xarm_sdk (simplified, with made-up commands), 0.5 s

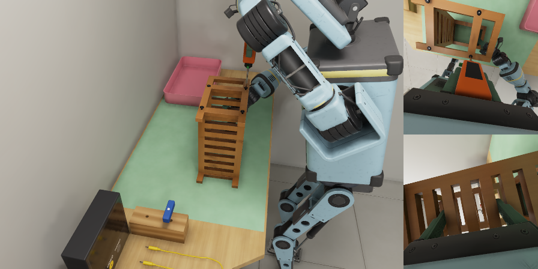R 398 -31 186, 34 94 0, 0 0 -100, 102. L 324 -41 492, 0 2 -100, 9 -100 -2, 42. Base. Camera 163 1034 992, 23 -73 -64, -95 -30 0
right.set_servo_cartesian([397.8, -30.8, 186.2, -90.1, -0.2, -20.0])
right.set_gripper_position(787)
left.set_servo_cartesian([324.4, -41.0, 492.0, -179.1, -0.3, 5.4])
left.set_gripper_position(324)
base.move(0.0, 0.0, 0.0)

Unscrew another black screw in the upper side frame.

right.set_servo_cartesian([396.9, -30.2, 184.2, -90.0, -0.4, -19.7])
right.set_gripper_position(513)
left.set_servo_cartesian([324.1, -40.0, 487.1, -179.0, -0.1, 5.4])
left.set_gripper_position(248)
base.move(-0.1, -0.1, 0.0)
